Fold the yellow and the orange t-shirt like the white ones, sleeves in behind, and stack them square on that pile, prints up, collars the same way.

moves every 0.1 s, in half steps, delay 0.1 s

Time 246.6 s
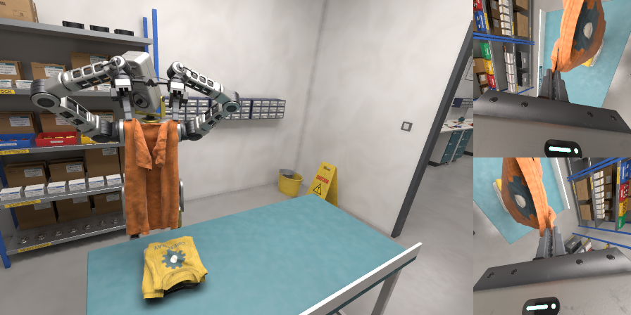C519 R413543449532578447528438427004e329528468 L449543463513578439472562573004e496529534

R497500500 B500500517
L499500499500502500500 B500500510
B502500504
B510500501
R500500497 B525500500
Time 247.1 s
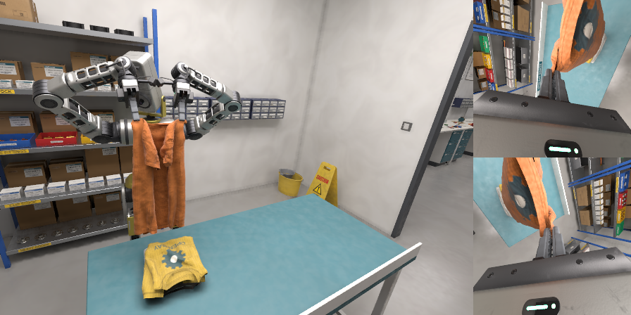C519 R417542449534578448531438428004e333528465 L452542464515578439470562572004e497529536

B540500500
B550500500
L503502494 B554500500
B550500500
B540500500
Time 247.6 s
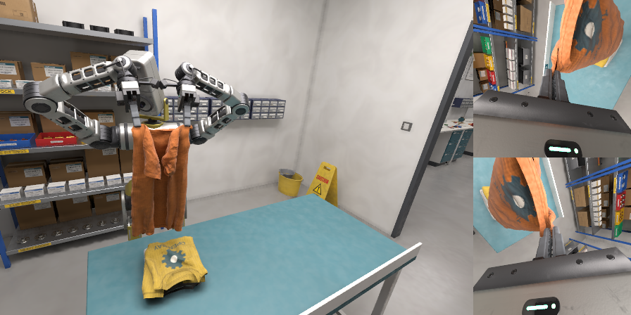C519 R426543427534578448531438427004e341528446 L462543442515578440470562573004e506529517

B525500500
B509500500
hold
hold
hold
